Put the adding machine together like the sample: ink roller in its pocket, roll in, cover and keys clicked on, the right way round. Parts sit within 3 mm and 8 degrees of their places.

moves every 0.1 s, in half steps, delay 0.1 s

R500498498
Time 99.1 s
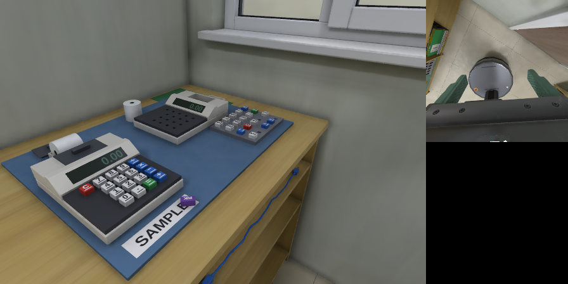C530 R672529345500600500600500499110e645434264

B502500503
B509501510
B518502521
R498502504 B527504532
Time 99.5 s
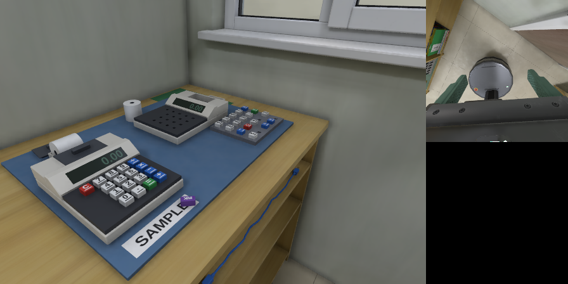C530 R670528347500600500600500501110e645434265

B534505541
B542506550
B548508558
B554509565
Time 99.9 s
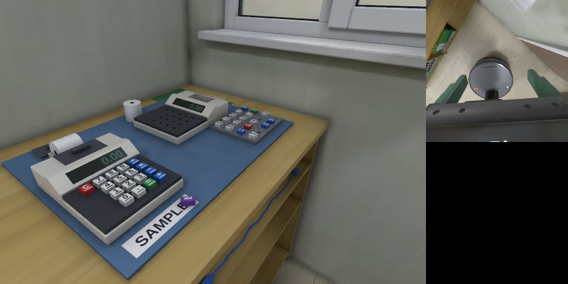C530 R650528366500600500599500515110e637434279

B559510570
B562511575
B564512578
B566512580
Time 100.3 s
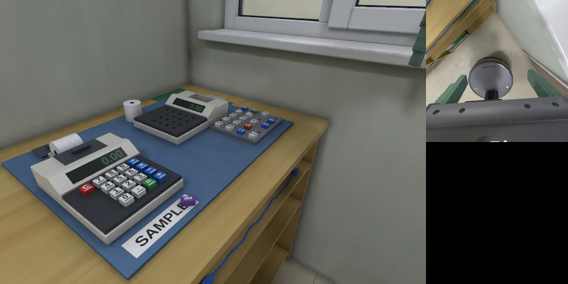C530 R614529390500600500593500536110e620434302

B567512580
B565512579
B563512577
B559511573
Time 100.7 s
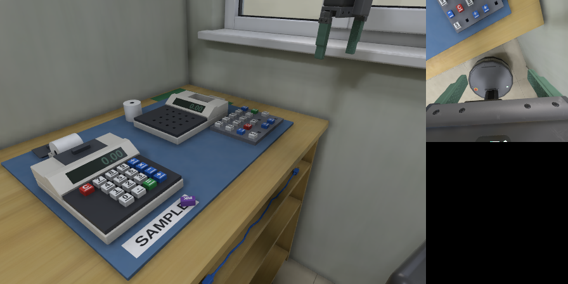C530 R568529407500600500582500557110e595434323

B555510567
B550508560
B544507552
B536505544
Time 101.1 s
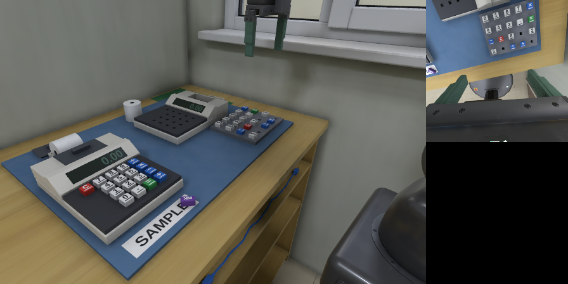C530 R528529412500600500570500572110e571434335

B528504534
B520502525
B512501514
hold
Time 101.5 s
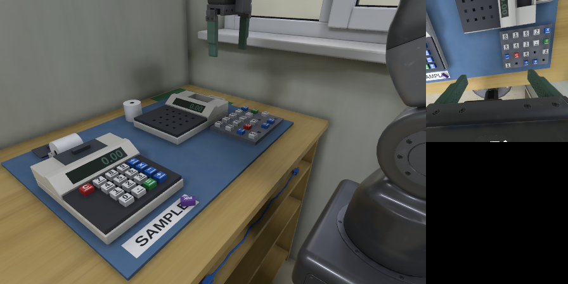C530 R509528411500600500562500578110e557434339

hold
hold
hold
hold
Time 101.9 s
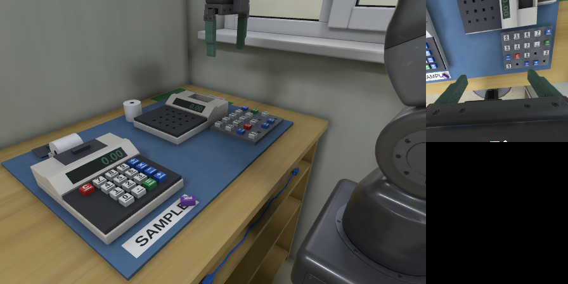C530 R509528411500600500562500578110e556434340

hold
hold
R494514478500506500460
R488532452500516500460
R480552424500524500460
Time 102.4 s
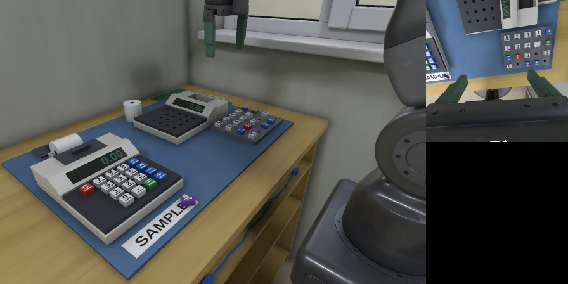C530 R508530410500600500564500577110e556434340

R471566404500530500500
R467574392500534500500
R467576388500536502460
R469576388500538502472
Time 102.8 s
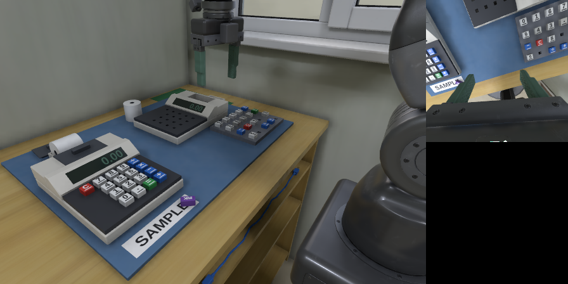C530 R502543391501600500579499562072e555433334

R469576388500538500500
R467578388498536500500
R467580388498536502500
R467580394500534502500
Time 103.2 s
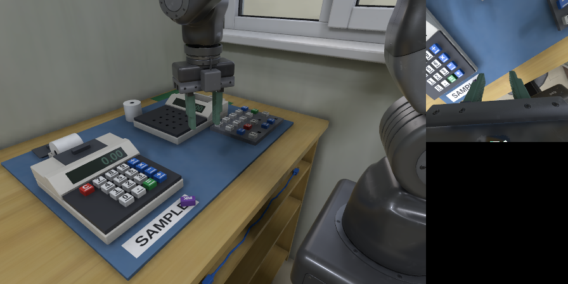C530 R495560367501600501593499538044e547434330

R471580402500532502500
R478572428498524502500
R488556456498514500500
R494532480498506500500
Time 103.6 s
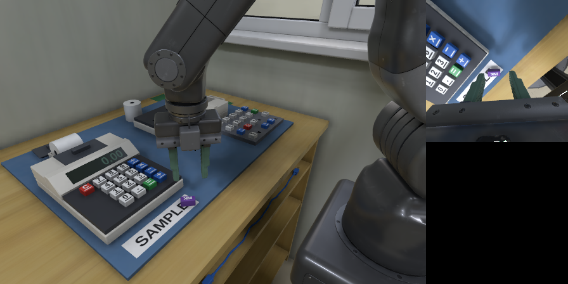C530 R489577346500600501599500516044e532439325

hold
hold
hold
hold
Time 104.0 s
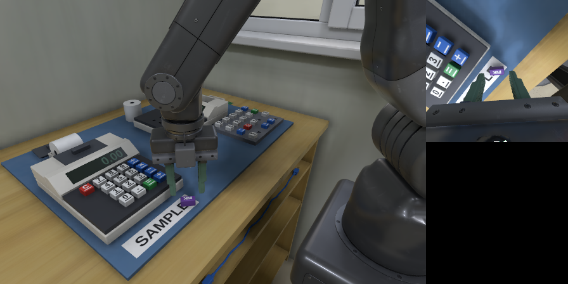C530 R489581344500600500599500513044e528441324

hold
hold
R502498500
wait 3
R502512500500502500500
R502524500
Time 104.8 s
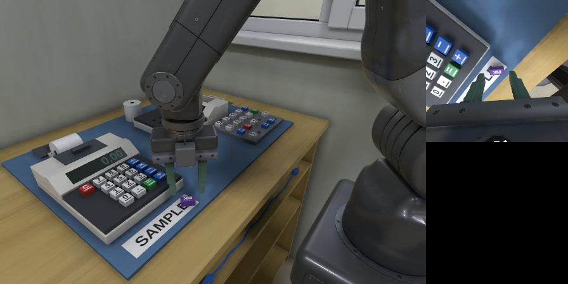C530 R489581344500600500599500513044e528441324

R502526500
R502522500
R502514500
R502508502
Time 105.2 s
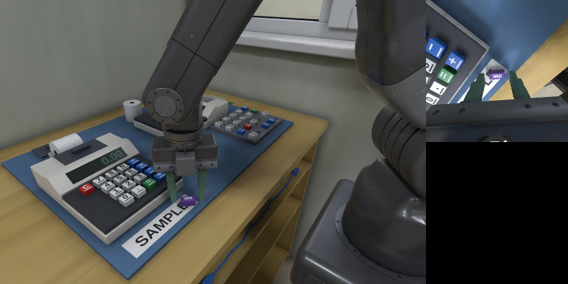C530 R489586344500600500599500512044e523444325

R502504502
hold
hold
R502498500500500502480
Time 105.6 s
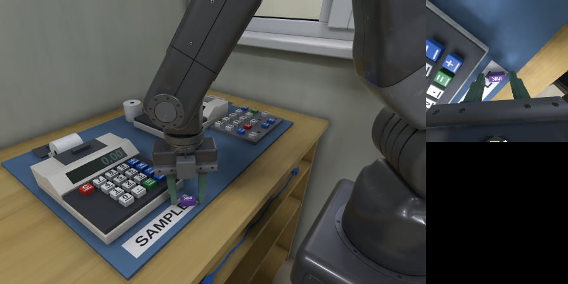C530 R489588344500600500599500512044e522445325

hold
hold
hold
hold
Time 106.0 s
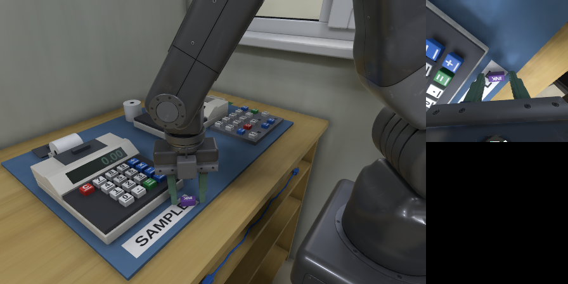C530 R489588344500600500599500512042e522444325

hold
hold
R500500500500500500492
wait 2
R502488500
R502472504500498500500
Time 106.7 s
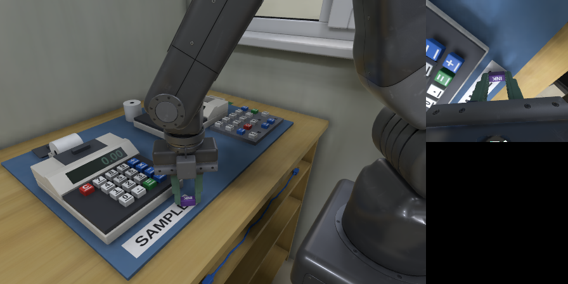C530 R489587344500600500599500512029e522444325

R502452520500488500500
R502440546500474500500
R504444580500454500500
R505456608500436500500
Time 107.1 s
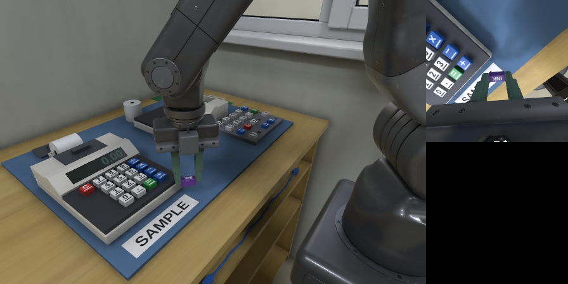C530 R489577351499600500596501526029e531440327

R503470622502428500500
R503480624502426498500
R503488624502426498500
R503490624502426500500
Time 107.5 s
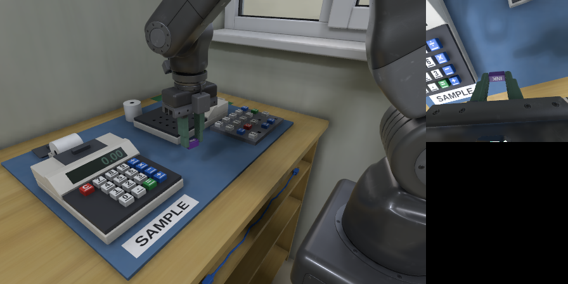C530 R489571377500600499570500572029e534440337

R505490624502426500500
R505490624502426500500
R503490624502428500500
R503490622502428500500
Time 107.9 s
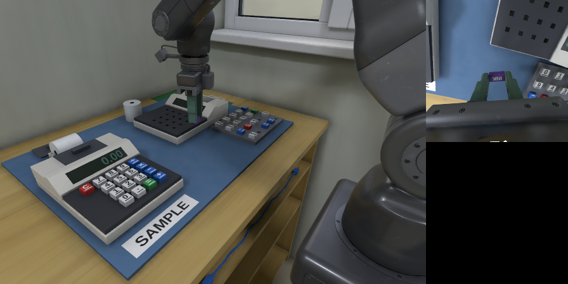C530 R490569403500600500522500598029e532444351

R503490622500426500500
R505490622500426500500
R505492622502426500500
R503496620502426500500
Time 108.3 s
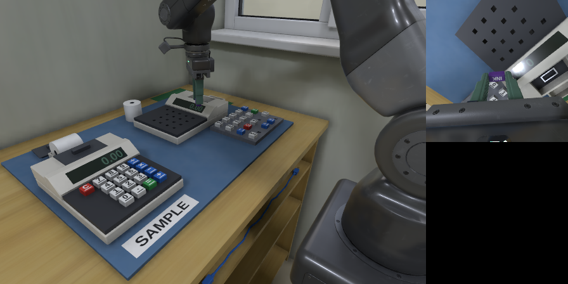C530 R490567430500600499468501595029e529451365

R503504618502428500500
R503514612502432502500
R502526582502448502500
R502534550502468500500
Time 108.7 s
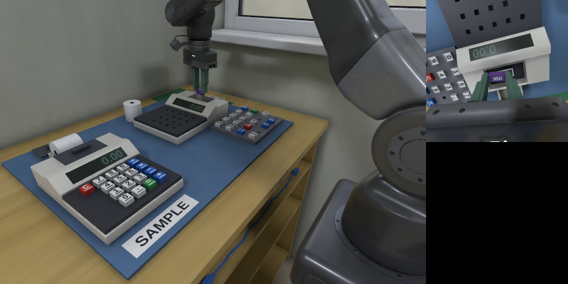C530 R490569455500600500426500567029e527463381

R500524522502484500500
hold
hold
hold
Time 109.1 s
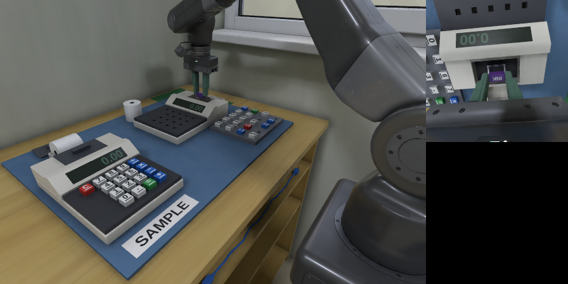C530 R490573460500600500419500559029e525469386

hold
hold
R500498496
R500498494
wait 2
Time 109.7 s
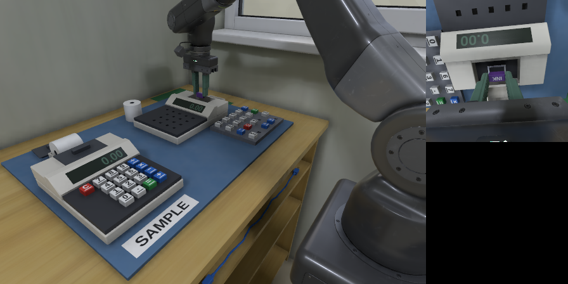C530 R490573459500600500419500559029e525468386

hold
R500512500512500498500
R500522500524500496500
R500520498518500496500
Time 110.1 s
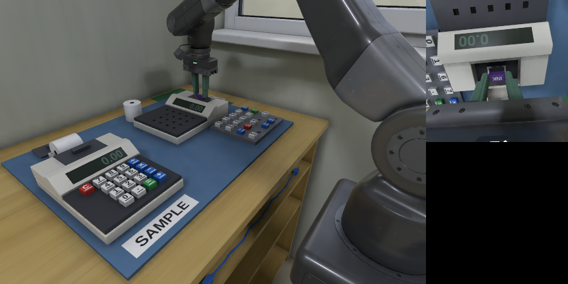C530 R490575460501600506419497559029e525468385

R500512498
R502508494502500500500
R502502492500500502500
R502504492492500502500
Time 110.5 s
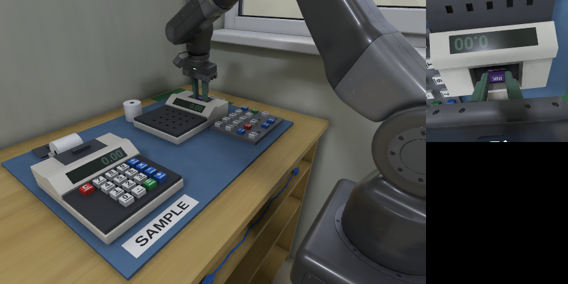C530 R490577459502599512419494559029e524467384

R502506496484500502500
R502508498482500502500
R502506500486500502500
hold
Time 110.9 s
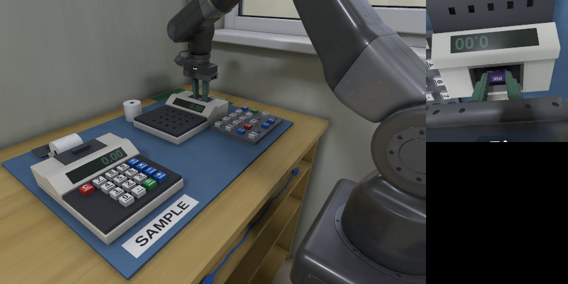C530 R490579459500600502419499559029e524470386

R500498498498500500500
R500498498
hold
hold
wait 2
